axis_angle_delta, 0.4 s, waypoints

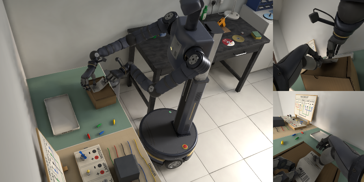R 660 -7 101, -11 54 -84, 78 57 26, 29, tips 16 25 124, 21 69 125, 4 70 125, -13 70 122, -28 72 109. L 565 -33 118, 77 31 -56, -37 -49 -79, 0, tips 15 -42 124, 24 -50 126, 6 -50 124, -11 -43 56, -22 -42 51. Base. Camera 767 1248 1366, -22 -66 -71, -97 24 8

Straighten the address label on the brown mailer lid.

right position: 0.0 0.1 -0.8; rotation: -0.04 -0.22 -0.98 0.5; gripper: 3.2; thumb: -0.6 -0.3 0.0; index: 0.0 0.0 0.0; middle: -0.1 0.0 0.0; ring: 0.0 0.0 0.0; little: 0.0 0.0 0.0
left position: 0.4 0.2 0.3; rotation: 0.00 0.13 -0.99 2.8; gripper: 1.6; thumb: 0.0 1.3 0.0; index: 0.0 -1.4 0.0; middle: 0.0 -1.3 0.0; ring: 0.1 0.2 0.3; little: 0.0 0.2 0.3
base: 0.0 0.0 0.0
